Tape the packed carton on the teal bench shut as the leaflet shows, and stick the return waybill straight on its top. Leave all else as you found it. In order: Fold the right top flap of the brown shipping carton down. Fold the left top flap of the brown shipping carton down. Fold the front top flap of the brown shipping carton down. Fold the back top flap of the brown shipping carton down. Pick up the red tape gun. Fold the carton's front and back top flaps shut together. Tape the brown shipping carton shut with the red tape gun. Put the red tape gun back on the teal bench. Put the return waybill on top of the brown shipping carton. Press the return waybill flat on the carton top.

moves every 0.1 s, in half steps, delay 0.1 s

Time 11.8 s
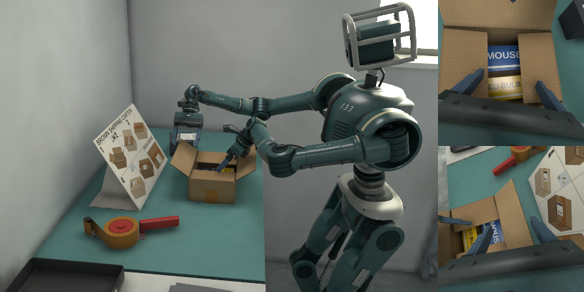C525 R473662603491579439401500515080e550638651 L512681600447583518532500595110e555632517

R488528492
R494522497
hold
hold
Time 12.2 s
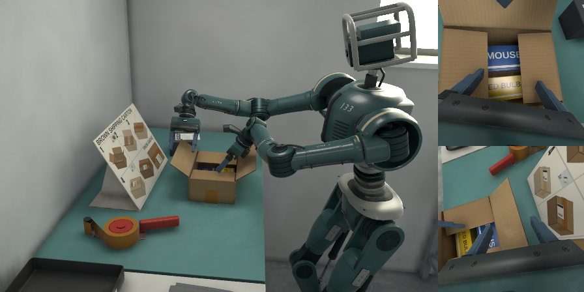C525 R471667601490579439401500515080e549637647 L512681600447583518532500595110e555632517

hold
R500518494
R502536489
R512538490500502500500e514532499
R522526493
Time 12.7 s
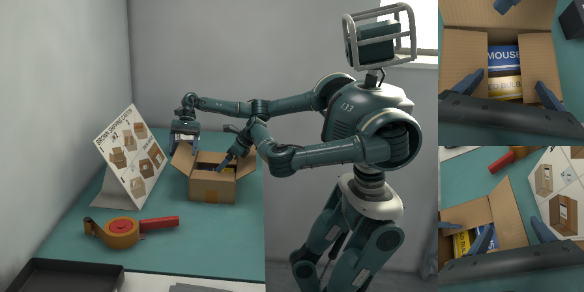C525 R471671600490579439401500516080e549639646 L512681600447583518532500595110e555632517

R531504499
R534480504500500500492
R543468509499500499500
R550464516497500497490
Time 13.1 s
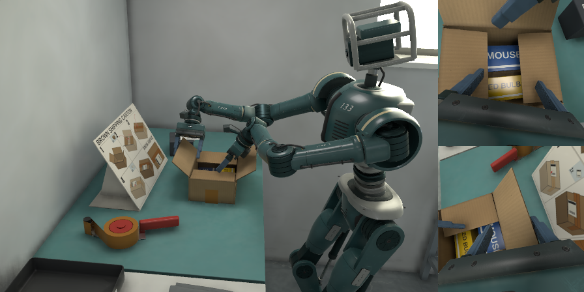C525 R478670599489579439401499516073e555645652 L512681601447583518533500595110e555632517

R555468520496500499500
R559476521494500497500
R563490520493504496500
R562506518490510493500
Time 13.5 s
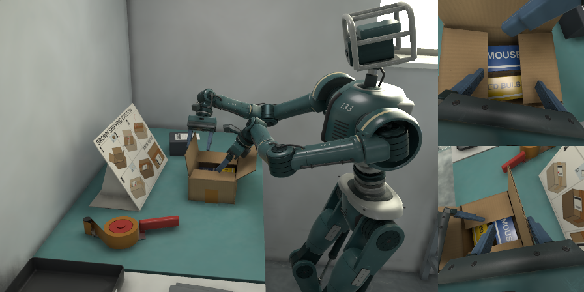C525 R490664603489577437401500517067e563649663 L512681601447583519533500594110e555632517

R554524514488514489500
R543538512487514485500
R527548511489512485500e539530511
R513554509494510486500 L497504494
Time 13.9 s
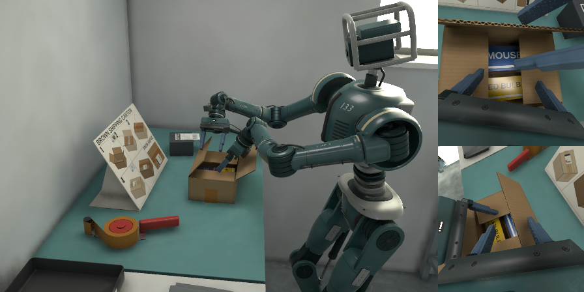C525 R500669606488571431404509526067e574655669 L512681601447583519533499594110e555632517

R503552506498508490500 L498496490497500500500
R500542503501504493497 L502482486499504499500
R499530501 L507460477499514499500
R497520500501500496483 L514442472499522501500
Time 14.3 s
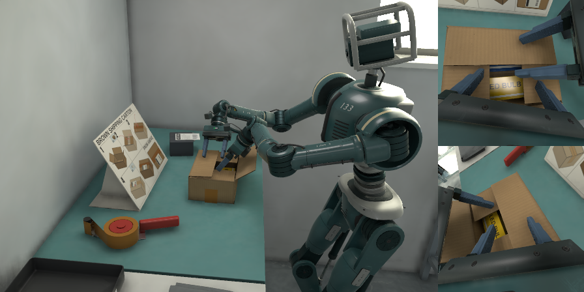C525 R501676607487570430406513530064e577658669 L513678599448583520536500593110e554630512

R492522503501498496500 L523442472499534501500
R490522502500494494475 L531454472500546500500
R487522502501492496500 L543462471500558500500
R486524503501492496474 L550470472500566500500
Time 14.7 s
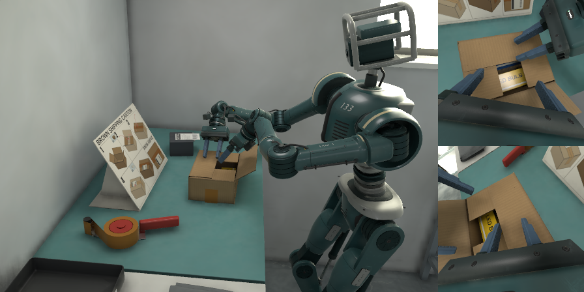C525 R498677608487569429405512528034e574657668 L519666593456583535562500579110e554625497

R485524502501494496500 L550476478501570501500
R486526503501494496487 L547484484501570501500
R490526502 L538492491500560500500
R493526502503496497500 L528500496500548500500
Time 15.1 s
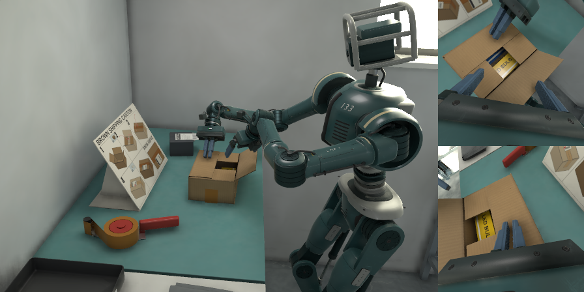C525 R495677609490568428404512524006e571656666 L530661588478582553593501538110e557624485

L516514504501536499500
R494526500 L508524510500526497500
L503518508499514499500
hold
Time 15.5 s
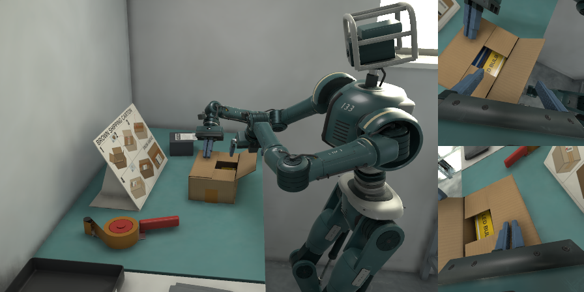C525 R495677609491568427403511522006e571656665 L534664589492582557599500514110e557626485

hold
hold
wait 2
L494504500
L493504502
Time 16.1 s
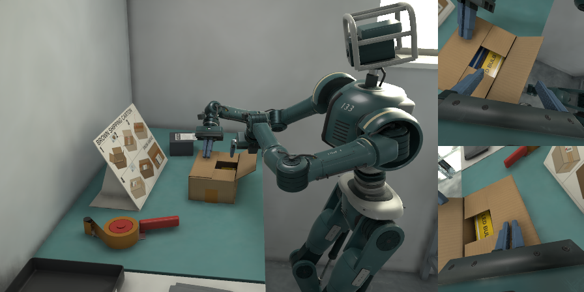C525 R494677609491568427403511522006e571656665 L534665589492582557599500513110e557626485

L493504502
hold
hold
hold
L497522500500502500500
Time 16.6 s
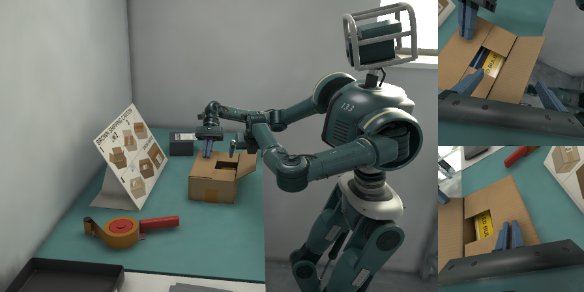C525 R494677609491568427403511522006e571656665 L534665589492582557599500513110e557626486

L496540502
L493548502500504500500
L487546502
L475528501
